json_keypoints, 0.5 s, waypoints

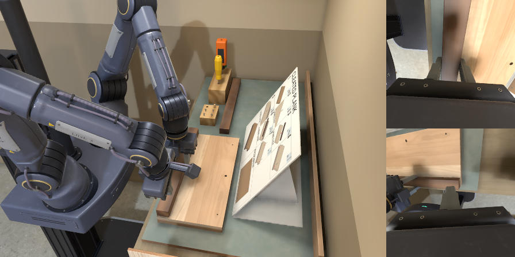R 392 -185 166, 0 32 -95, 0 -95 -32, 0. L 363 10 60, 0 0 -100, 100 0 0, 36. Base. Camera 617 -713 798, -21 76 -61, 97 23 -6
{"right": {"points": [392.3, -223.3, 279.5, 392.4, -175.9, 168.9, 392.3, -194.8, 162.5]}, "left": {"points": [363.5, 10.2, 179.5, 391.2, 9.8, 59.5, 335.6, 9.9, 59.6]}, "base": [0.0, 0.0, 0.000]}

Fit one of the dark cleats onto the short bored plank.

{"right": {"points": [393.2, -223.4, 279.3, 393.2, -175.5, 168.8, 393.2, -195.6, 162.1]}, "left": {"points": [364.7, 10.5, 176.2, 375.1, 9.8, 56.2, 353.9, 9.8, 56.3]}, "base": [0.1, -0.1, -0.001]}
